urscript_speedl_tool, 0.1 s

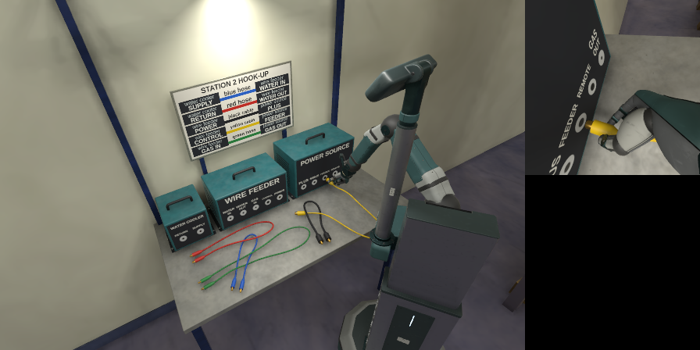R 296 1050 1290, -75 59 30, 66 69 29, 9, tips 16 29 124, 16 62 125, 6 45 62. Base. Camera 1977, -6 59 80, 100 10 0

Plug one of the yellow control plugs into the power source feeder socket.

speedl(in_tool([0.000, 0.000, 0.000, 0.00, 0.00, 0.00]), a=5)
rq_move(255)
set_thumb([0.000, 0.000, 0.000])
set_index([0.000, 0.000, 0.000])
set_middle([0.000, 0.000, 0.000])
set_base([0.000, 0.000, 0.00])
